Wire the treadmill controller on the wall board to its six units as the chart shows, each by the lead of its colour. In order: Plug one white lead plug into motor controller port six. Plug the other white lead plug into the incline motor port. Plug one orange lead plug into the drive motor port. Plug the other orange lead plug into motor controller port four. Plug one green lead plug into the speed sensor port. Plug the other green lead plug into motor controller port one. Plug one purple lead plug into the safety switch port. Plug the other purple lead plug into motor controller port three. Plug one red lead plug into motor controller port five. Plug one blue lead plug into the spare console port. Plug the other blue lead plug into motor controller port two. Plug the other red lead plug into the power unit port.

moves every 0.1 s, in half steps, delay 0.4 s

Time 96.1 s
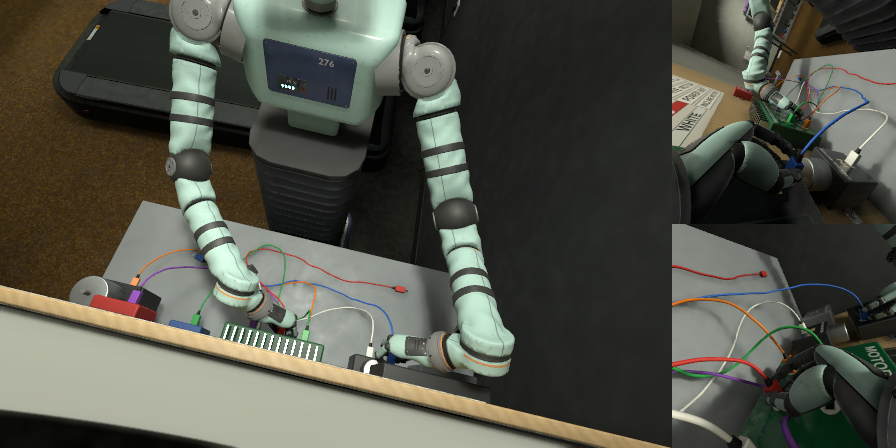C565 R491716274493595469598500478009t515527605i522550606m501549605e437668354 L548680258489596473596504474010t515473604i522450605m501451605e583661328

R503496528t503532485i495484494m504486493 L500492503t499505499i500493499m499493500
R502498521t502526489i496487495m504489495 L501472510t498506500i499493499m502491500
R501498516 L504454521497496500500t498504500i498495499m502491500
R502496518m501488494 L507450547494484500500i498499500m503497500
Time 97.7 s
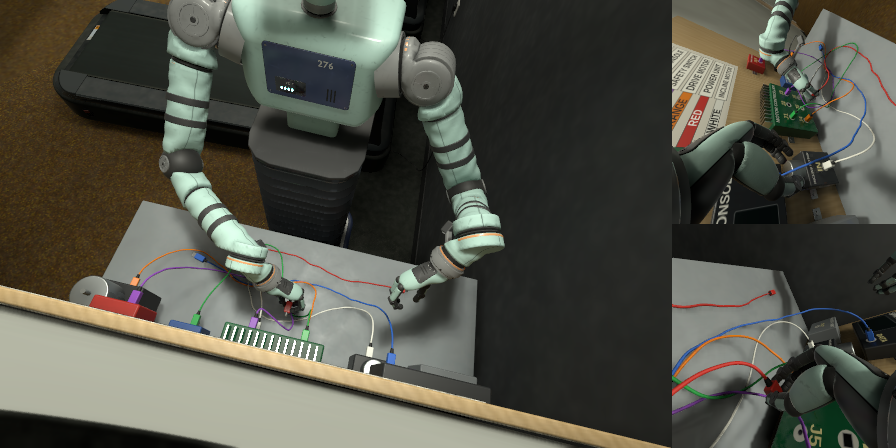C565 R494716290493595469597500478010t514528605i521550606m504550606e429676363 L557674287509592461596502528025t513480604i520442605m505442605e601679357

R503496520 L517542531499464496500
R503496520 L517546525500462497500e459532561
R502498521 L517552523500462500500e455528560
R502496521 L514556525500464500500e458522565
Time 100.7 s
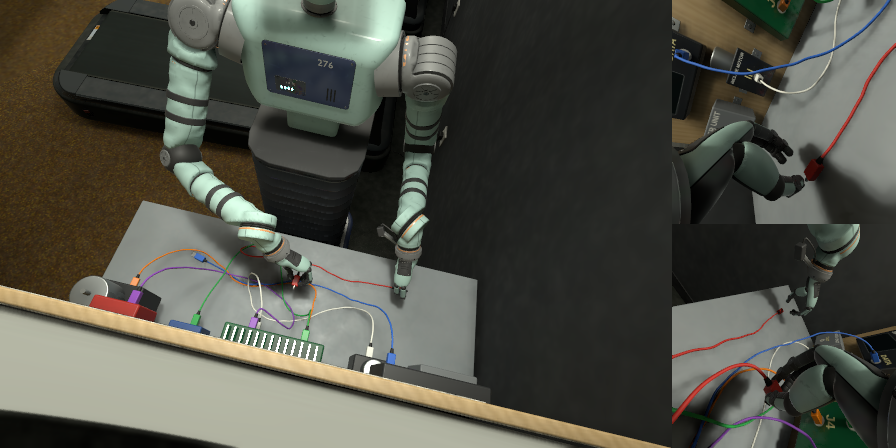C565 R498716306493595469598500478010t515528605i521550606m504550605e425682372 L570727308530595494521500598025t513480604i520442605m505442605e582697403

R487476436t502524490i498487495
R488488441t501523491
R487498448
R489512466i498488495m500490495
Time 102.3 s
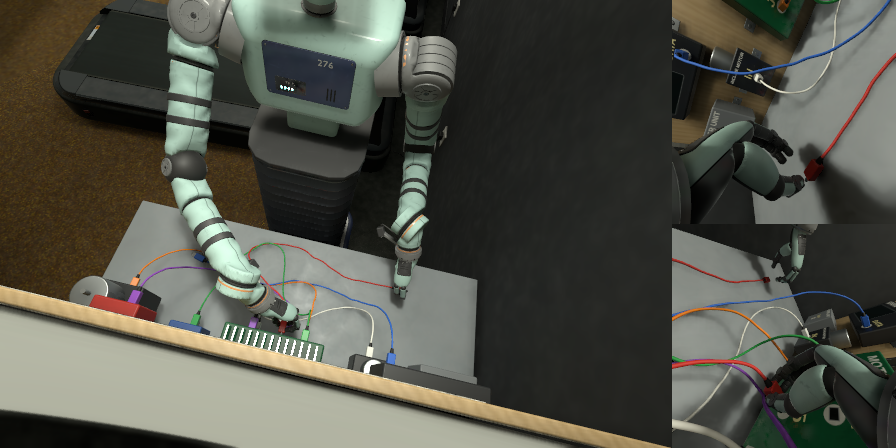C565 R492716278493594468598500480011t514527605i521550606m505550606e434670356 L570728307530595494521500598025t513480604i520442605m505442605e582697403

R499496499500504500500
R497496497500506500500
R497496494500504500500
R499496493
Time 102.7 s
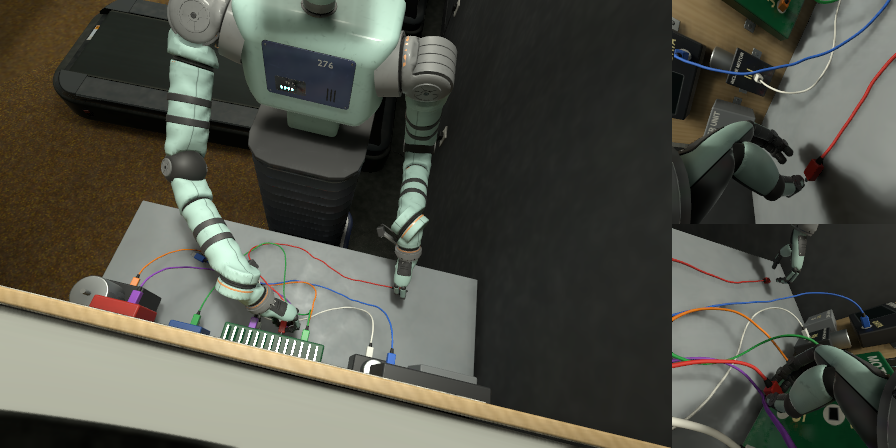C565 R492716278494594468598500480011t514527605i521550606m505550606e434670356 L570728308530595494521500598025t513480604i520442605m505442605e582697403

R499496493
R497496494
R496498496t500519494i497490497m500491496
R497498497500500500500t500520493i497489496
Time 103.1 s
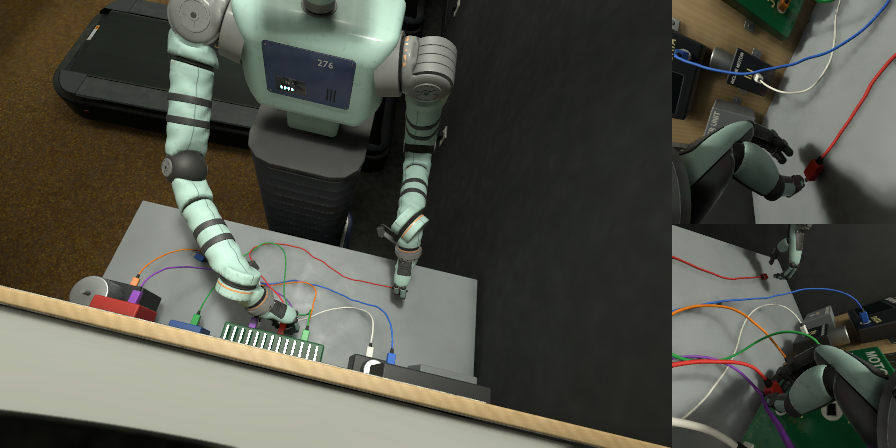C565 R491716277493595468597500478011t514527605i521550606m505550606e434669355 L570728308530595494521500598025t513480604i520442605m505442605e582697403

Rt500522492i497488496m499490495
hold
Rt501525490i497486495m499488495
R496498496t502533484i496482492m499484492
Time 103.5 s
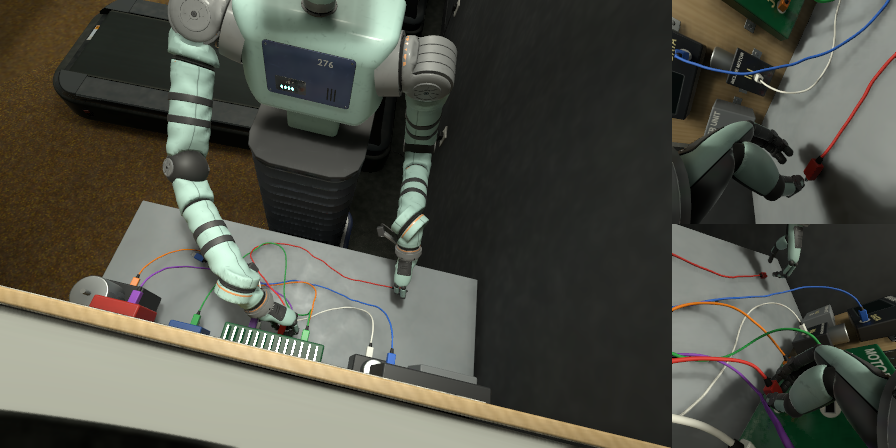C565 R491716275493595469597500478011t515527605i521550606m506550605e435668354 L570728308530595494521500598025t513480604i520442605m505442605e582697403

R493500493t502534483
R490500484m500484491
R484502476
R483502480
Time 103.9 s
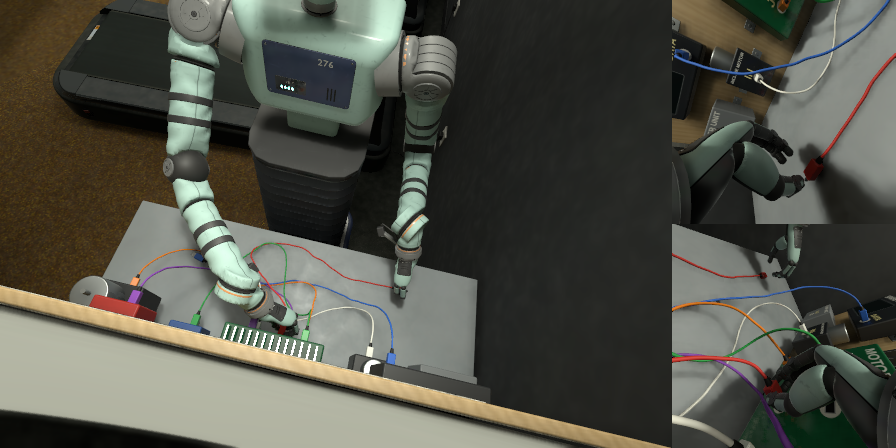C565 R491716275493595469597500478010t515527605i521550606m505550605e436668354 L570728308530595494521500598025t513480604i520442605m505442605e582697403

R487502487
hold
hold
R494500494
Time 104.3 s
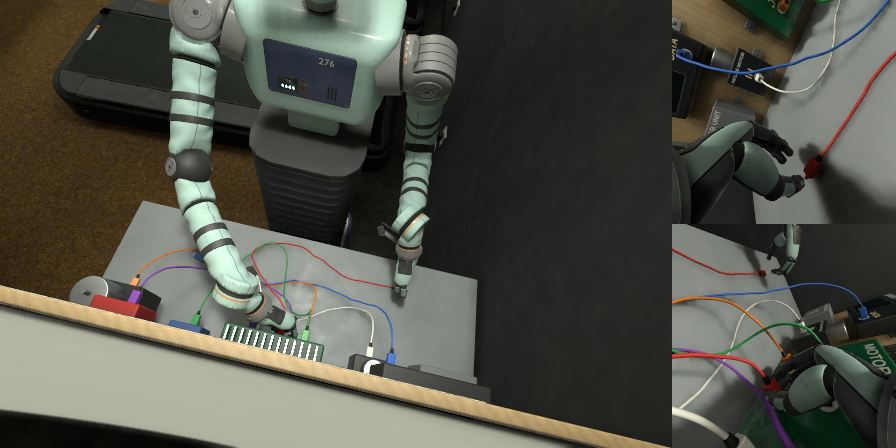C565 R491716273493595469598500478009t517527605i524550606m504549605e437666353 L571727308530595493521500598025t513480604i520442605m505442605e582697403

R500498500t501534483m500484492
R500498500t499525489i494487495m500489495
Rt498508496i496499498m501500498
R497496497497500500500t497495499i497508499m502507500
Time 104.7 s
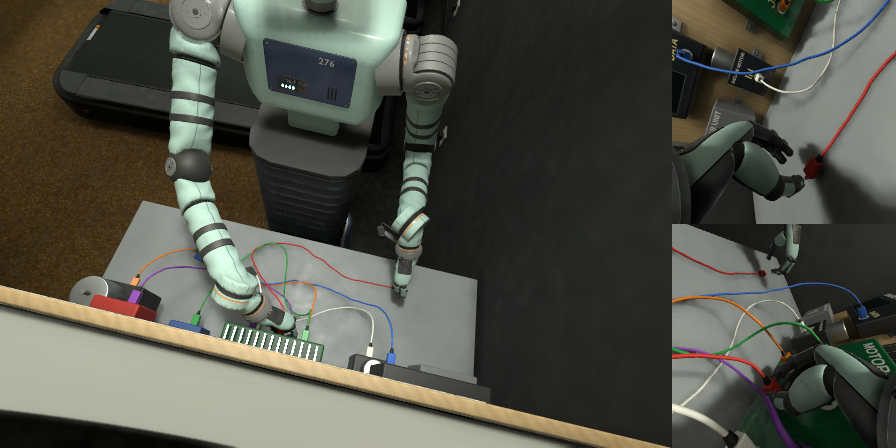C565 R491716273493595469598500478010t517527605i524550606m504550605e437666353 L571727308530595493521500598025t513480604i520442605m505442605e582697403

Rt497493499i499508499m501508500
Rt496492500i500508500m501508501
Rt498495500i500504500m501508501
Rt499499500m501507501
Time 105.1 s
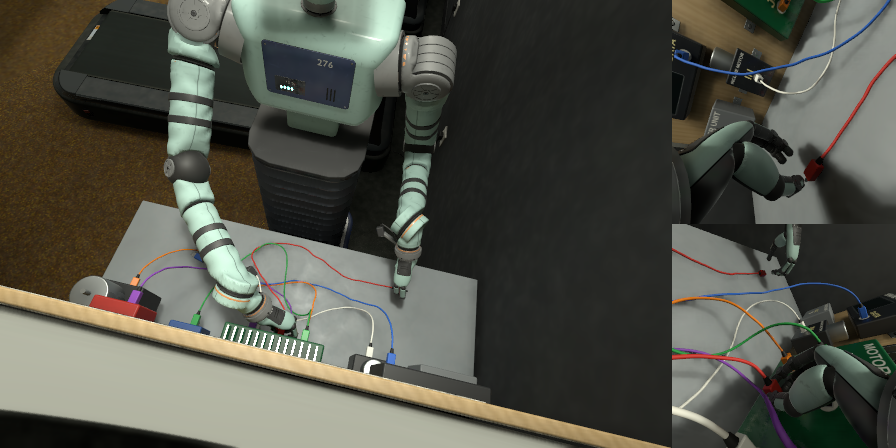C565 R491716273493595469598500478012t516527604i521551606m504551605e437667353 L570728308530595494521500598025t513480604i520442605m505442605e582697402

Ri499499500m501505501
hold
hold
hold
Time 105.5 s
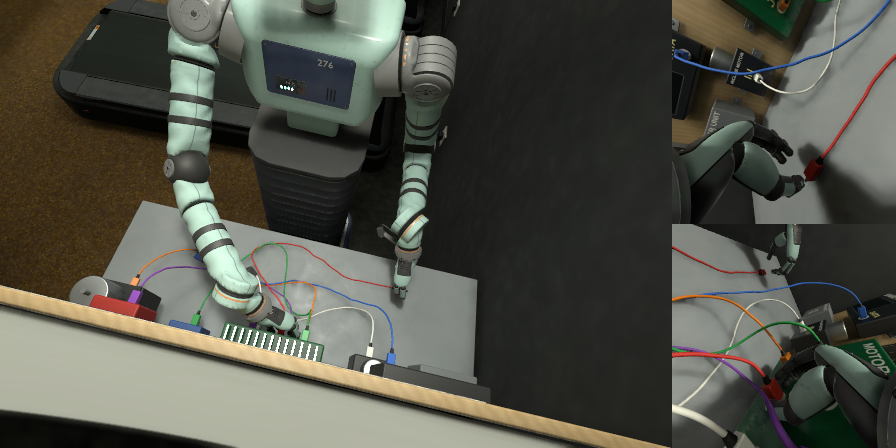C565 R491716273493594468598500478026t512520604i520559605m505558605e437667353 L570728307530595494521500598025t513480604i520442605m505442605e582697402

R499494504m500500501
R501474513500502500500m499499501
R503456525500504500500m499497500
R509452548496514501500m499497499
R512454568492526503500e465538538
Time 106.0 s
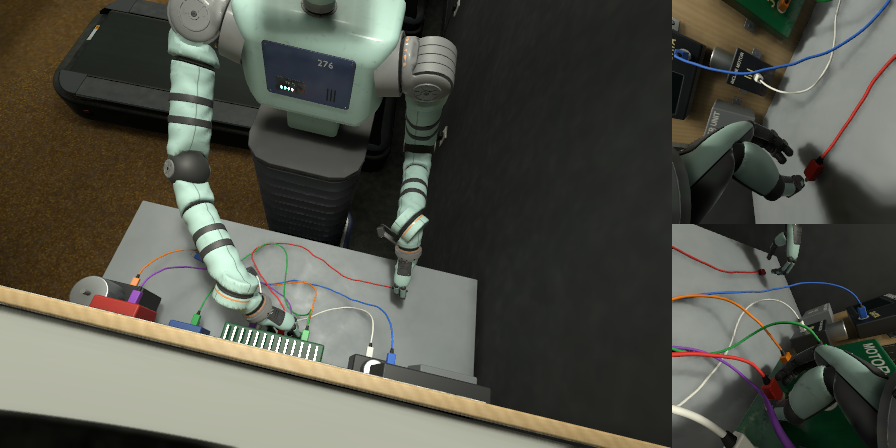C565 R491716273493594468598500478027t512520604i520558605m506562605e437667353 L570728308530595494521500598025t513480604i520442605m505442605e582697403

R506464576490532504500
R498474576492536503500
R481484568494538503500
R466490560497538503500
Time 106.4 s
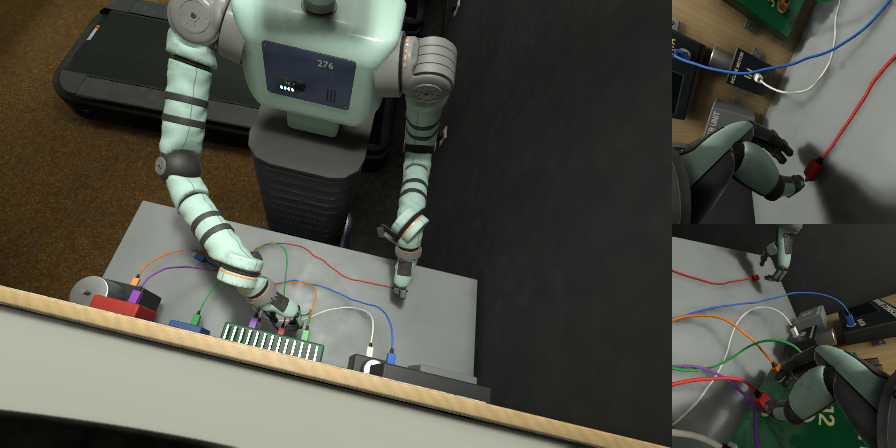C565 R492707280489593466595500470025t512520604i520558605m505559605e431669356 L570728307530595494521500598025t513480604i520442605m505442605e582697403

R452496554497538503500
R442502550499538501500
R438504548500538503500
R438504548500538503500
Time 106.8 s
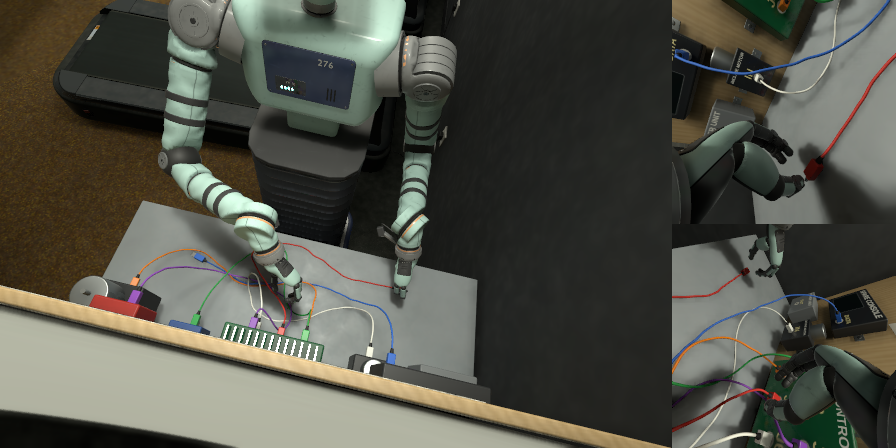C565 R491703294479591465586500448025t512521604i520558605m505559605e426679367 L570728308530595494521500598025t513480604i520442605m505442605e582697403

R438506548500538503500
R437506547500538503500
R437506544500538503500
R435506546500540503500
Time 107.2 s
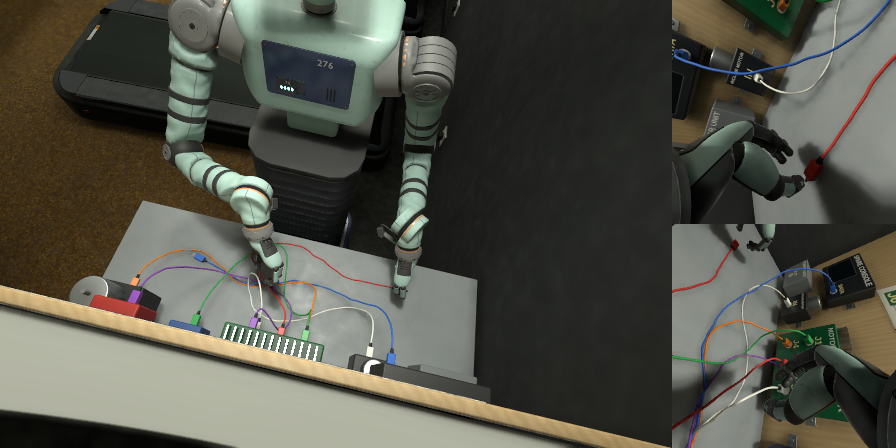C565 R477703307468591472565500424025t512521604i520558605m505559605e424687379 L570728308530595494521500598025t513480604i520442605m505442605e582697402

R437508544500538503500
R437514541500538503500
R437522536500538500500
R438530529500538497500
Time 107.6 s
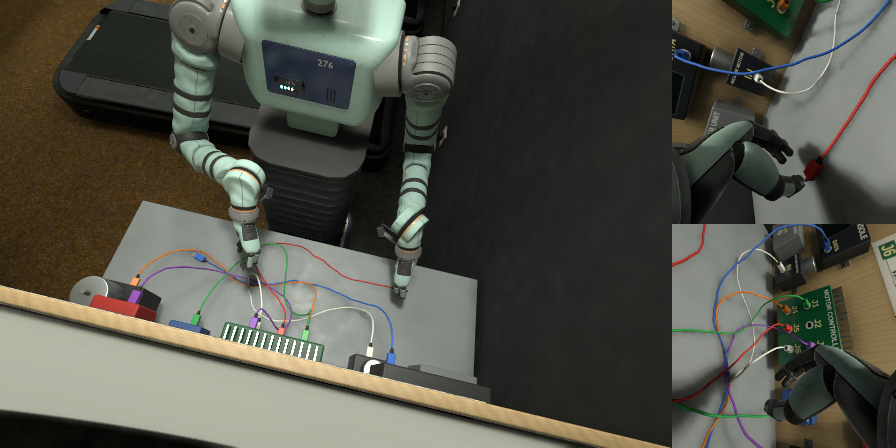C565 R463704318461590482540499408025t512521604i520558605m505559605e423693392 L570728308530595494521500598025t513480604i520442605m505442605e582697403

R439538522500538494500e495504540
R441546514501538493500e492500534
R442554507501536490500
R446558503500534489500
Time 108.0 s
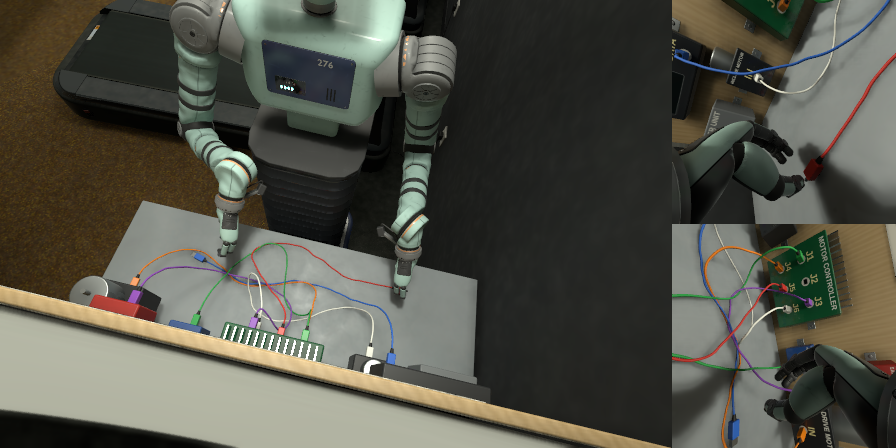C565 R450709327458591494512499401025t512521604i520558605m505559605e424696405 L570728308530595494521500598025t513480604i520442605m505442605e582697403

R458552500499528490500
R467538499497520492500
R482518499499510496500
R496504501
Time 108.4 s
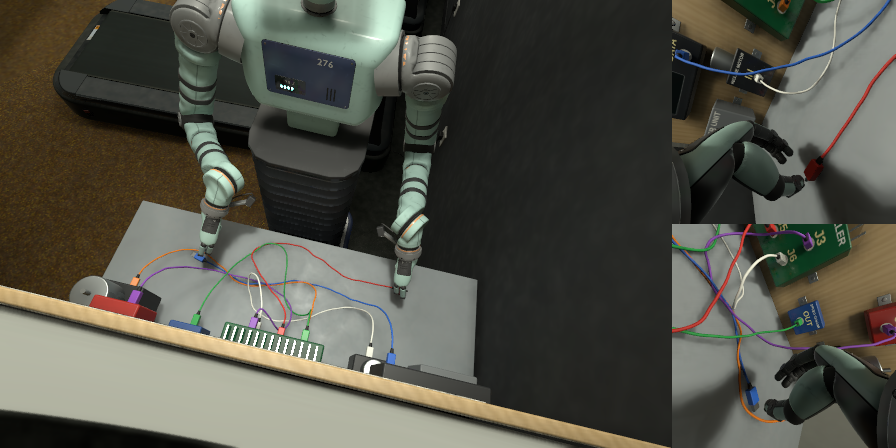C565 R437720330465593505484500401025t512521604i520558605m505559605e423696413 L570727308530595494521500598025t513480604i520442605m505442605e582697403

hold
R501498501500500500500
R500498500
hold
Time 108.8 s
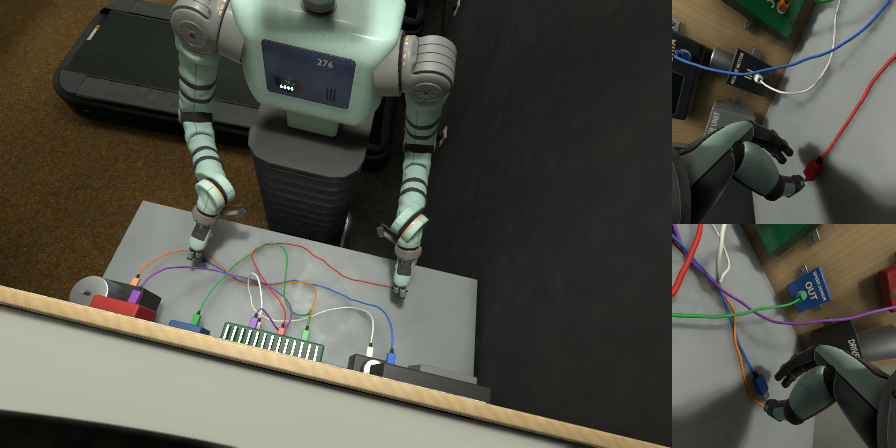C565 R431728330470595509471500404025t512521604i520558605m505559605e422696416 L570728308530595494521500598025t513480604i520442605m505442605e582697403

hold
R500498497
hold
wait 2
R497506494500508500500t501500500i500501500 L500510500
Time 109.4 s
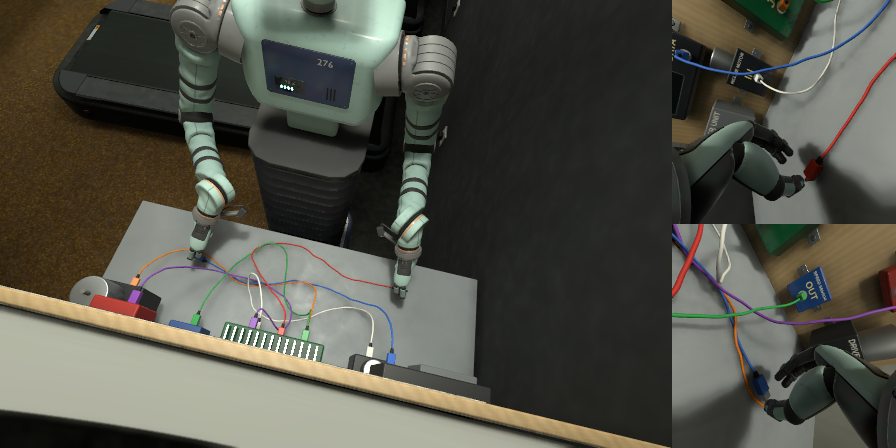C565 R431728329470595509471500404025t512521604i520558605m505559605e422696416 L570728308530595494521500598025t513480604i520442605m505442605e582697403

R496516487500514500500t501505500i500498500m500497500 L500522500
R496520482500516500500t500501500i500499500m500498500 L500526500
R494522480500518500500t500503500 L500526500
R496522484500514500500t501510498i500495499m500495498 L500520500
R499520493499508501500t500501500i501500500m500499500e499500490 L500516500
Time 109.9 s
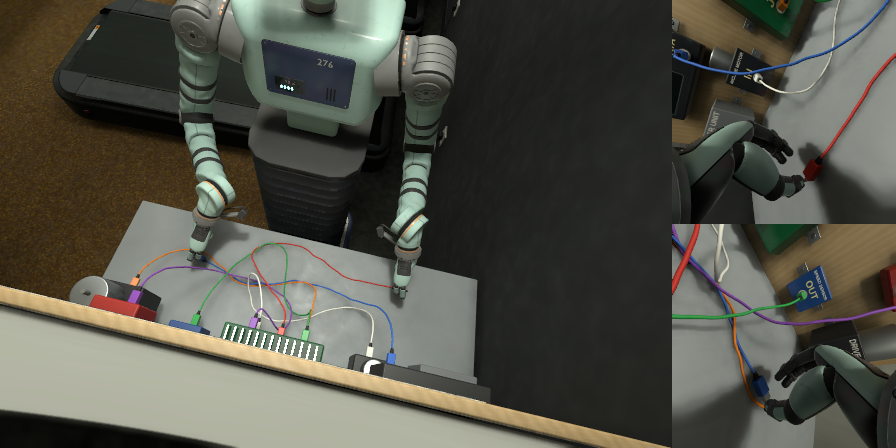C565 R431729329471595510469500405025t512521604i520558605m505559605e423697415 L570729308530595494521500598025t513480604i520442605m505442605e582697403

R499518499t500497501m500501501 L499514501
R499516501499500499500t499497501i500500501m500500501 L499512501t500498500i500502500m500502500
R499512501t500501501i500497500m500496500 L499506501t500496500i500504500m500504500
R497508500t501498501m500495500
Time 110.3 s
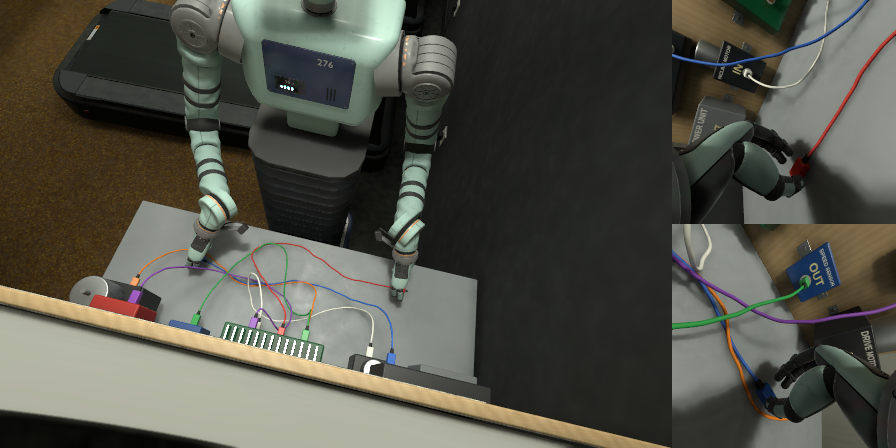C565 R430734325472595514457500410019t513525604i520556605m505556605e428698410 L570735307530595494521500598025t513480604i520442605m505442605e582697403

R499502501i500495500m500495500 L500500500t500497500i500504500m500504500
R500500506m500497500 L500500500t500497500i500504500m500504500
Rm500501500 Li500504500m500504500
Ri500494500 Lt499497500i500505500m500504500
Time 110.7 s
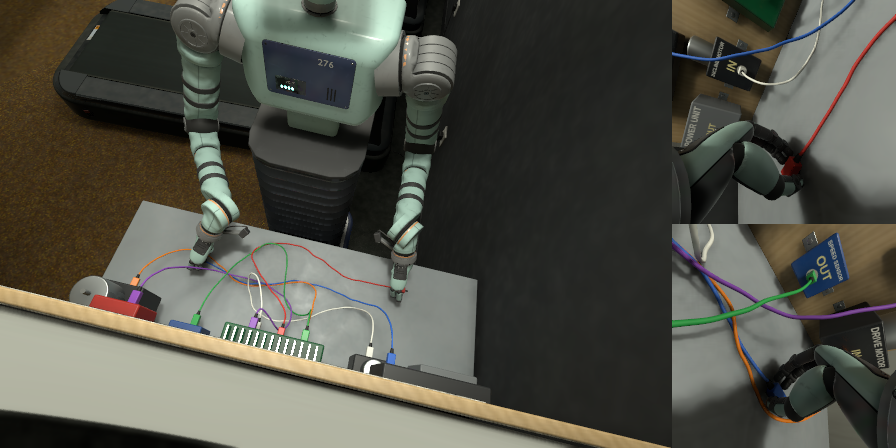C565 R430738324472595513456500410017t512525604i520555605m505554605e426697410 L570738308530595493521500598023t513478604i520443605m505444605e582697403

Ri500494500 Lt499501500i500505500m501500500
Ri500494500 Li500505500m500499500
Ri500492500 Li500506500
Rt500507498i499496498m500497499 Lt500501500
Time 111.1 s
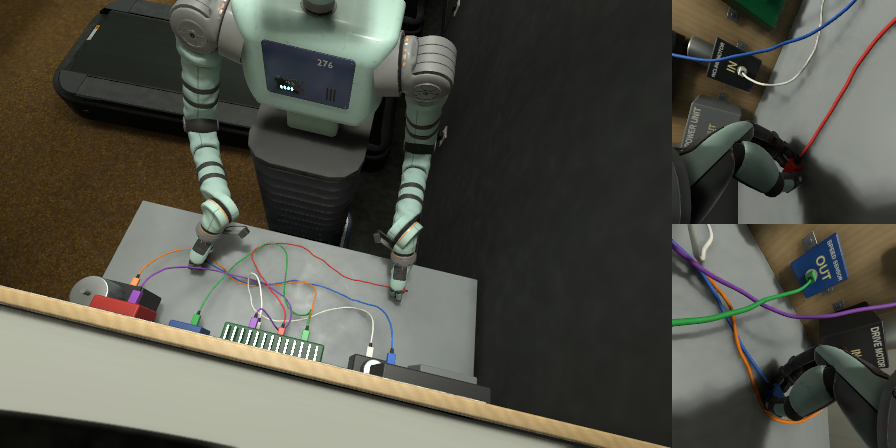C565 R430738324472595513456499410016t513523605i520552606m505551605e426697410 L570738307530595493521500598015t513475604i520446605m505448605e582697403

Rt501515496i498493497m500494498 Lt501493499i500504499m500504499
Rt502521493i497491495m500491496 L500500503t502485496i499506497m500507497
R504494501i497489495 L499492504t502479493i498509495m500509496
R506484500t503519494i498488495m499492496 L494484503t502482494
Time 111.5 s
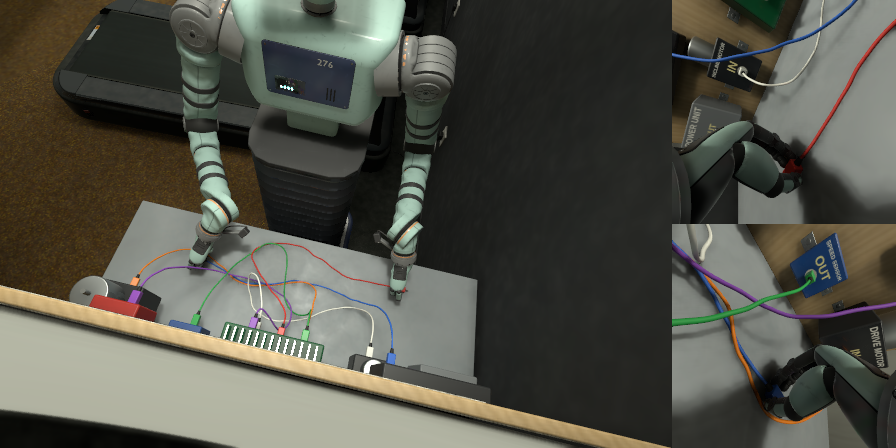C565 R430737324472595512456499410016t513522605i521548607m505553605e426697410 L570737307530595493521500598015t512476604i520450606m505448605e582697403

R504476499t503515495i498489496m499494497 L493476501t501487496i499508497m499506498
R504476499t502513497i499491497m499495499 L493476501
R503484500m500495498 L496484501i499507498
Rt502513496 L499494501
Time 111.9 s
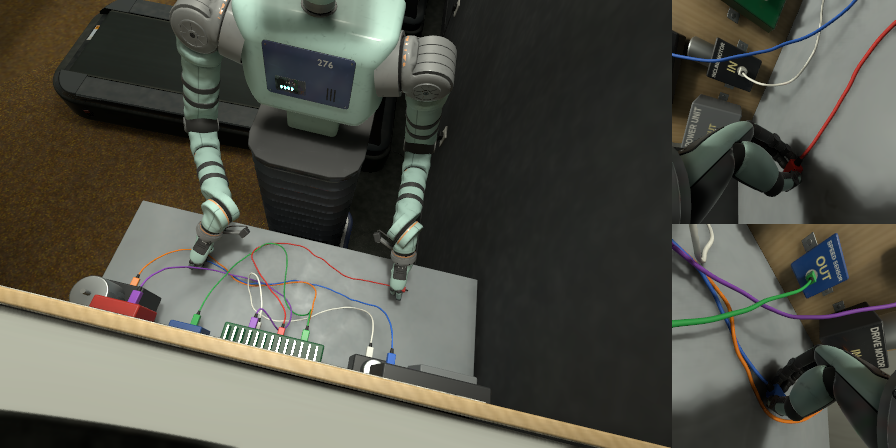C565 R430737325472595513456499410011t512526604i520548606m506550604e427697410 L570737308530595494521500598011t513474604i520451605m506450604e582697403

hold
hold
R509474506500490500500 L494476503500508497500
R517450511500478500500 L489454503503518494500
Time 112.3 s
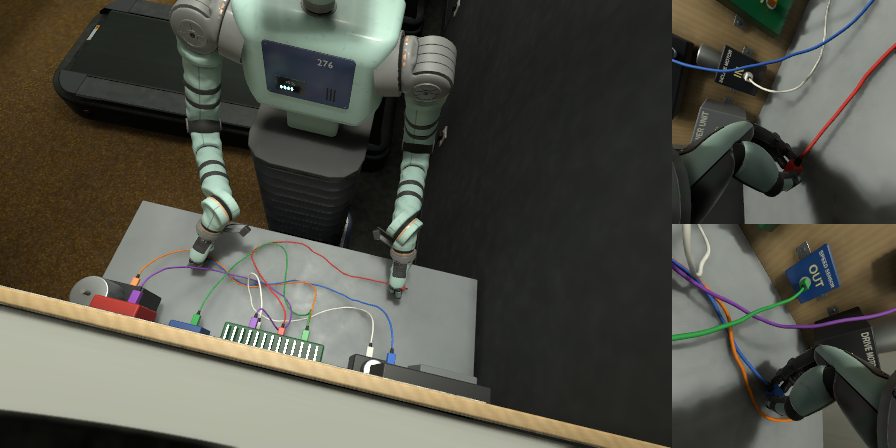C565 R431734324472595513456500410011t512525604i520548606m505550605e428698409 L569733308530595494521500598011t512474604i520451605m505450605e581697403

R527438513500470500500t503515496e483496509 L490444499504526493500
R533434510500466503500t503517495m499494498e483496500 L496440496504530490500t502485495i498509497m500507497
R538438504500464506500t503519494i497490496m499493497e487496490 L503444489504532487500t502483495
R545444497500464506500i497489496 L510448484501532487500t502482494i498510496m500508496
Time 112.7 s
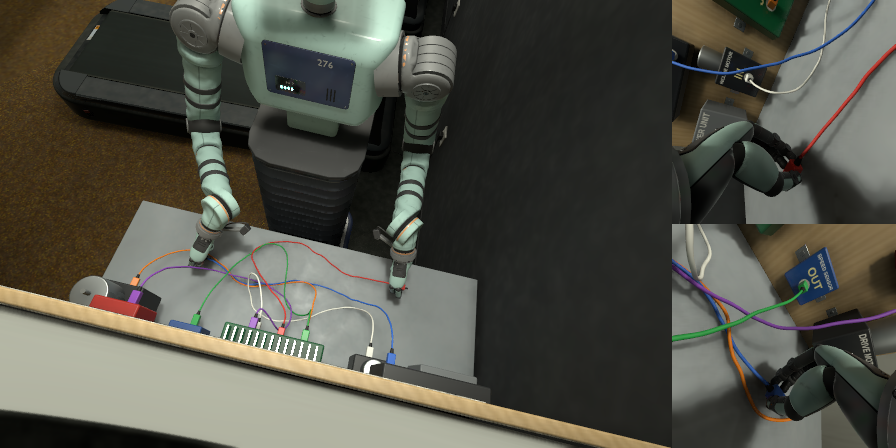C565 R431733324472595513457500410011t512525604i521548606m505550604e428698410 L569733308530595493522500598011t512474604i520451605m505450605e581697403

R547448490499464504500 L515452482501532487500t502484495i499509497m500507497
R548452488499462504500t503516495i498490496m500494497 L520456480501532487500t501488496i499508497m500506497
R549454487499462507500t503518494i498489496m500493497 L523460480501532487500m500506498
R549456487499464507500t503519493i498488495 L524462479501530487500
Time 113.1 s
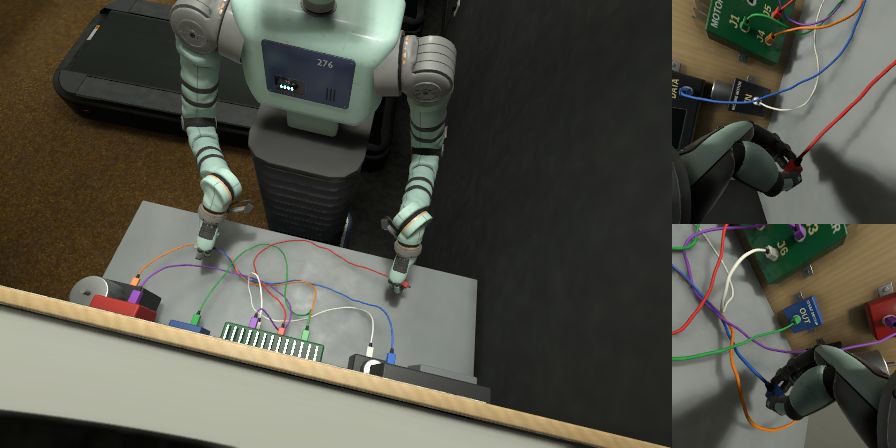C565 R438719326468595505480499402011t512525604i521548606m505550605e425697410 L567720307535593489541495591011t513474604i520451605m505450605e588696397

R549458487499464504500t502513496i499491497m500496498 L524462479501530487500i499507498
R549458484499464504500e497486455 L524466479501532487500t502487496
R551462480500464503500t502514496m500495498 L524470476501532487500
R551468477501462501500t503516495i498490496m500494497 L523476474504532487500t502486496m499506497
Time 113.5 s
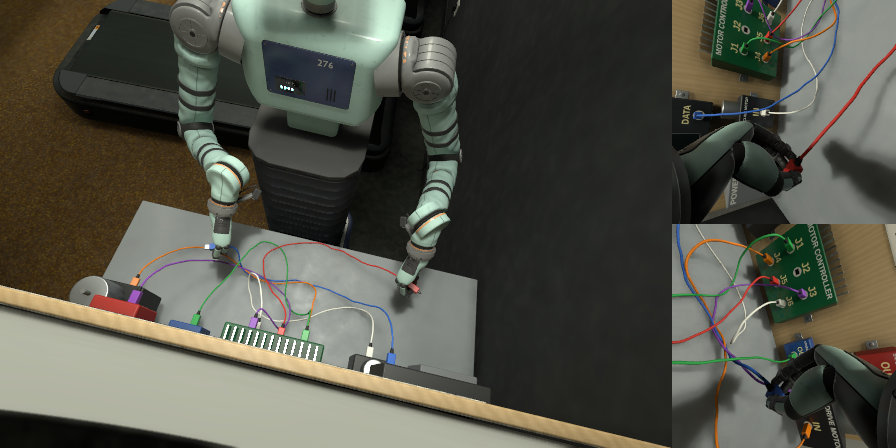C565 R450707323463593493513498401011t512525604i520548606m505549604e424696404 L572709302541589479564488576011t513474604i520451605m506450605e598691389

R549472473500462500500t503518494i497489496m500493497 L521482473506532489500t501487496
R551476469501464499500t503519493i497489495 L522488472507532490500t501486496
R552480464503464497500 L522496469507532490500t502484495i498509497m499507497
R554486460504462496500 L520506466508530491500t502482494i498509496
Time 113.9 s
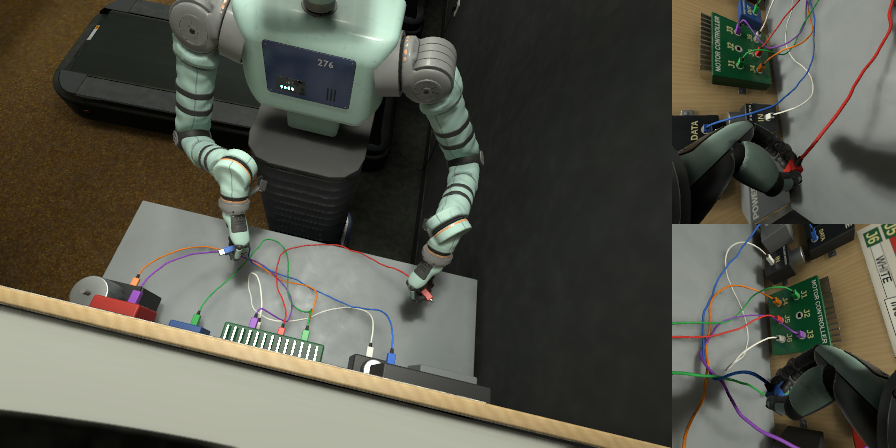C565 R462698318463591482540498408011t512525604i521548606m505550604e424693394 L577702296544584469579480558011t513474604i521451606m506450605e608683382

R554496454506462494500 L518518465511530491500t502481493i498510496m499508496
R553502449507464493500 L517526463514530491500
R552504445507466490500 L515532459516530493500
R551508443507464490500 L514538458514530494500e474496446
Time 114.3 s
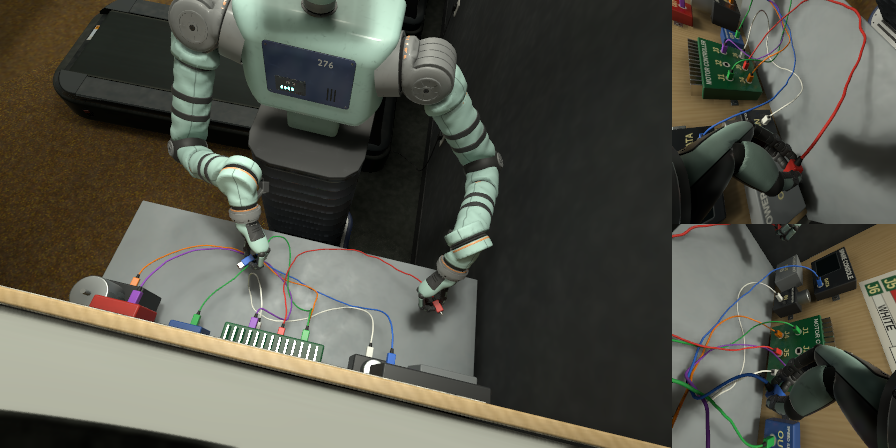C565 R472694312468591475562500421011t512525604i520548606m506550604e425688382 L582700290543583463588471538011t513474604i521451606m506450605e614676374

R542514440506464491500 L510540453513530493500e464500442
R531518440504466493500e508452446 L504538450511528491500
R511522446503470494500e501454456 L497532455507524493500
R496522456500478494500e501464470 L493524462503518494500
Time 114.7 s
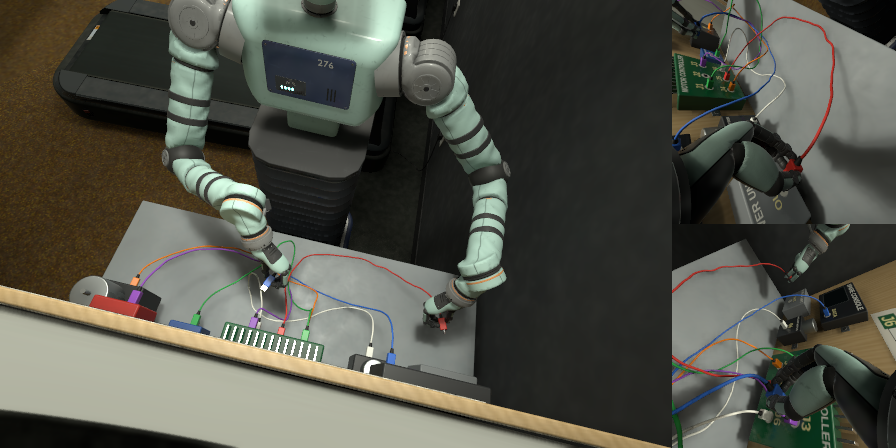C565 R486694299481594472583500445011t512526604i520548606m506550604e427681369 L587707279538584462592462510011t513474604i521451605m505450605e614672363

R494512477497488497500 L494510480501510496500
Ri498489496m499492496
R499496504t503516495i498491497m499493497 Lt501484495i498509497m500507497
Rt503513496i499492497m499495497 Lt501487496i498507497m500505498
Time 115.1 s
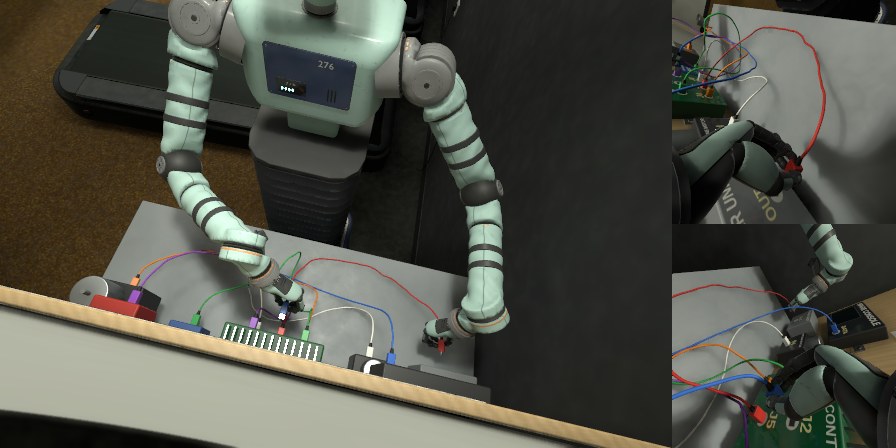C565 R494699285492596473595499468011t512526604i520548606m506550604e430671358 L588717268534586462590458486010t513474604i521451605m505450605e605671350

hold
Rm499495498
R496498501
R496498504
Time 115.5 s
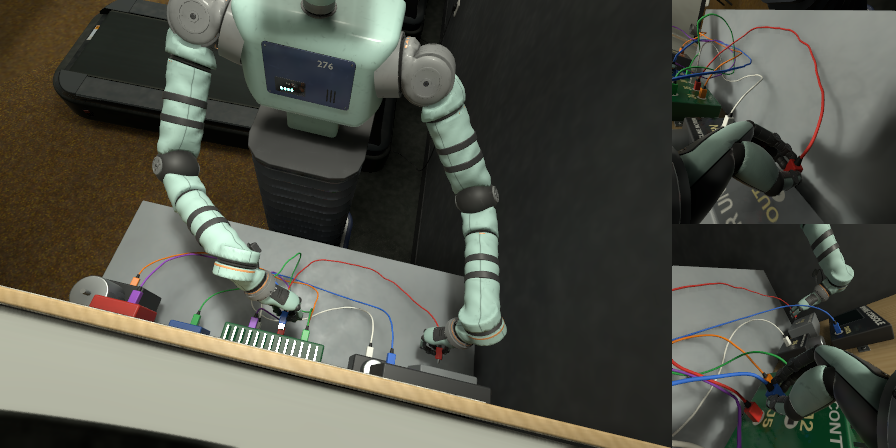C565 R493701282495596471596497474011t512525604i520548606m506550604e430669356 L587718265534586461588457482011t513474604i521451606m505450605e602670347

hold
L499496504
hold
hold
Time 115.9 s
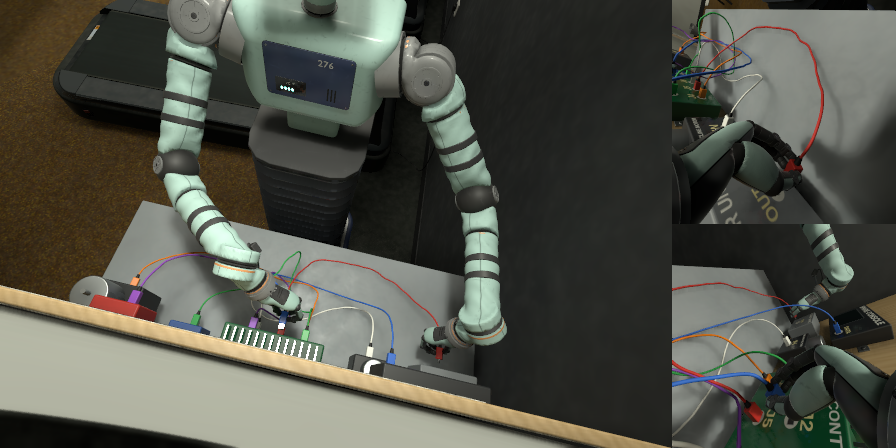C565 R493701282495596471596497474011t513525604i521548606m505550604e430669356 L587719265534586461588457482011t513474604i520451605m505450605e602670347

R499498501
hold
hold
hold
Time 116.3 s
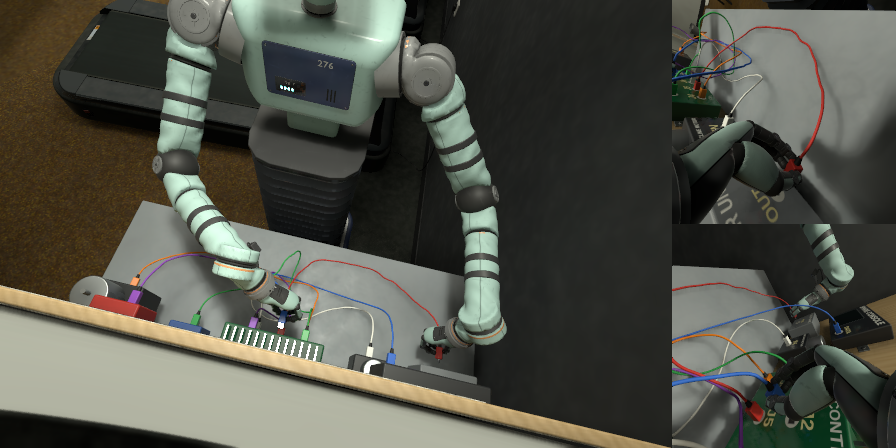C565 R493701282495596471596497473011t513525604i521548606m505550604e429669356 L587719265534585461588457482011t513474604i520451605m505450605e602670347

hold
R496496493501500499500 L496496490501500499500
R493498482501498499500 L493494482504502499500
R494498480t502514496m500494497 L493494482504502499500
R494496483t502516495i497491497m500493497 L494496486
R494496486t502514496i498492497m500494497 L496496490
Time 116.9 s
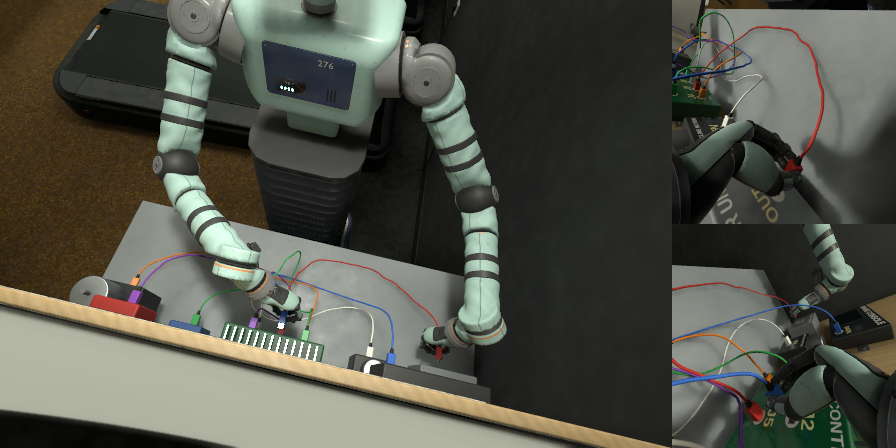C565 R493701282495596471596497474011t513525604i521548606m505550604e430669356 L587719265534585461588457482011t513474604i520451605m505450605e602670347

R494496489 L496494493500500500500
Rt499517495i498491497
R497498494t498519494m500493497 L499498496t501485495i498508497m500507497
Rt498520493m500492496 Lt501487496i498507498m500506497
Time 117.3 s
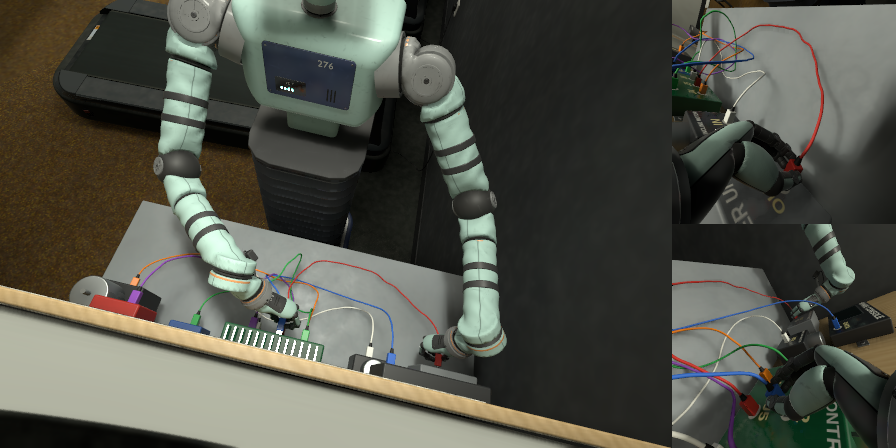C565 R492701277496596472597497475011t513525604i521548606m505550604e431666354 L586719261534586463588456480011t513474604i520451605m505450605e599668342

Lt501486496i498508498
Ri497490496 Lt501483495i498509497m499507497
R497498500 Lt501482493i498511496m499508496
R499498507
